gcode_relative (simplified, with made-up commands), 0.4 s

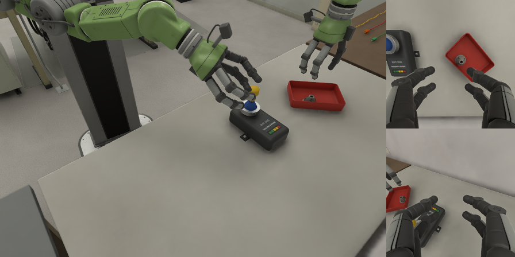R 672 231 999, 66 53 -53, 63 -78 0, 48, tips 19 -32 146, 18 32 146, -18 32 146, -18 -32 146. L 631 529 943, 0 0 -100, -12 99 0, 60, tips 19 38 146, 18 -38 146, -18 -38 146, -18 38 146. Base. Camera 1012 -98 1354, -61 33 -72, 49 87 -1

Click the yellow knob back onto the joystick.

M2
